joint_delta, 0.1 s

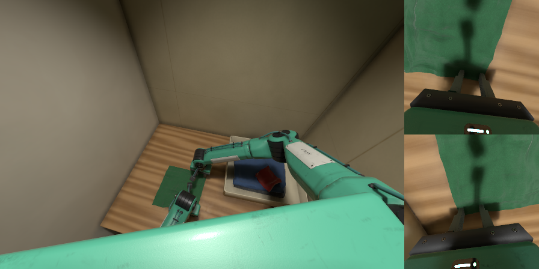R joints 55 17 -106 75 59 -58 -84, 500 -62 14, 0 0 -100, 41 91 0, 36. L joints -12 1 -35 97 -6 -87 12, 306 28 13, 0 0 -100, -40 -92 0, 36. Torso joints 896. Base. Head -9 52. Camera 129 -12 880, 61 -9 -79, -15 -99 0

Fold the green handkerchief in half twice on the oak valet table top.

R498498500494501503496500 L501500500494500504500497 B500500500 E501501
